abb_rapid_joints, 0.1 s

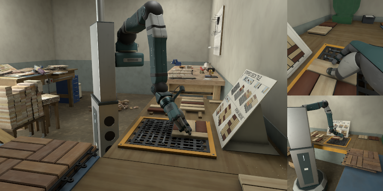R joints 87 69 103 -46 54, 123 -590 40, 51 -40 -76, -61 -79 1, 7, tips 17 31 124, 16 63 125, 6 43 74. Torso joints 806. Base. Camera -356 -1254 366, 38 90 -22, 92 -39 0
MoveAbsJ [87.4,69.5,103.4,-45.8,54.2], vmax, fine, tool0;
g_MoveTo 7.0;
Set_thumb [17.3,31.0,124.0];
Set_index [15.9,62.6,124.9];
Set_middle [6.4,43.3,74.2];
Set_torso [806.4];
Set_base [0.0,0.0,0.0];

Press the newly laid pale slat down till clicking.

MoveAbsJ [87.3,70.4,102.5,-45.0,54.1], vmax, fine, tool0;
g_MoveTo 18.0;
Set_thumb [13.7,22.5,125.0];
Set_index [14.8,70.1,125.9];
Set_middle [6.1,43.3,73.7];
Set_torso [805.4];
Set_base [0.3,0.0,0.0];
